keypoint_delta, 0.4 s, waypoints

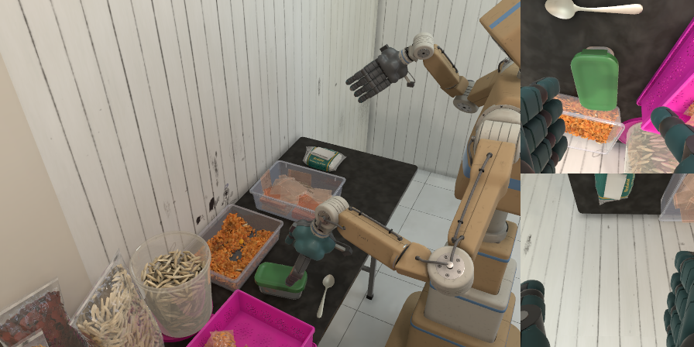R 375 839 1777, -65 64 40, -52 0 -85, 156, tips 0 -96 181, 43 93 184, 14 93 184, -14 93 184, -43 93 184. L 49 1087 1044, -36 91 22, -30 11 -95, 113, tips 0 70 180, 43 -68 184, 14 -68 184, -14 -68 184, -43 -68 184. Camera 2031, -4 58 81, 100 6 0

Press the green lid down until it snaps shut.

R499501501501500500501500500 L514494487486496504492489511t500502499i500499500m500499500r500499500l500499500
